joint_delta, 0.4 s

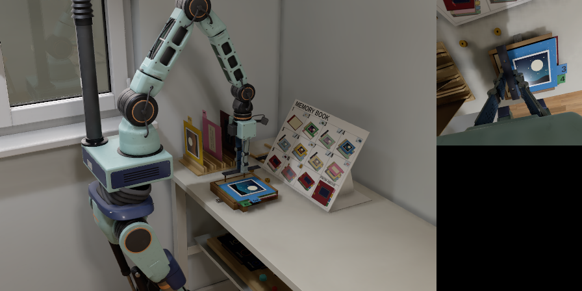R joints 2 28 0 127 0 25 -2, 407 -16 91, -1 0 -100, -1 -100 0, 21. Torso joints 399. Base. Camera -586 -1681 954, 44 82 -37, 88 -48 -1

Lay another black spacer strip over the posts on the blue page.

R481494504540505455518479 B500500500
